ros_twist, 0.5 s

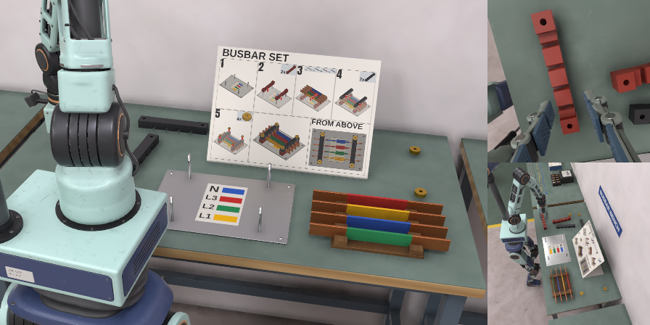R 263 186 93, 0 0 -100, 98 19 0, 45. Base. Camera -726 -442 860, 81 19 -55, 25 -97 3

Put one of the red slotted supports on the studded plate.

twist: {linear: {x: -0.035, y: 0.048, z: -0.040}, angular: {x: 0.00, y: 0.01, z: -0.07}}
gripper: {position: 0.045}
cmd_vel: {linear: {x: 0.000, y: 0.000}, angular: {z: 0.000}}
